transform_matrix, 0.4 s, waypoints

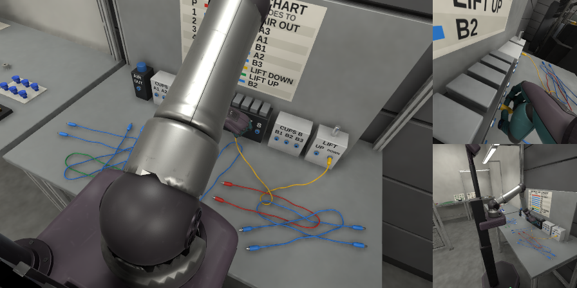R 594 44 929, 32 1 -95, 3 -100 0, 1, tips 17 35 105, 19 57 107, 7 45 62, -10 43 56, -22 42 51. Base. Camera -36 -107 1584, 61 22 -76, 42 -91 7
matrix: 0.948 0.033 0.317 0.594 0.031 -0.999 0.011 0.044 0.318 0.000 -0.948 0.929; gripper: 0.001; thumb: 0.017 0.035 0.105; index: 0.019 0.057 0.107; middle: 0.007 0.045 0.062; ring: -0.010 0.043 0.056; little: -0.022 0.042 0.051
base: 0.000 0.000 0.000

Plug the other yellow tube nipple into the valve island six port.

matrix: 0.946 0.033 0.321 0.596 0.029 -0.999 0.015 0.046 0.322 -0.005 -0.947 0.930; gripper: 0.000; thumb: 0.017 0.034 0.106; middle: 0.007 0.045 0.063; ring: -0.010 0.043 0.055; little: -0.021 0.042 0.051
base: 0.000 0.000 0.001
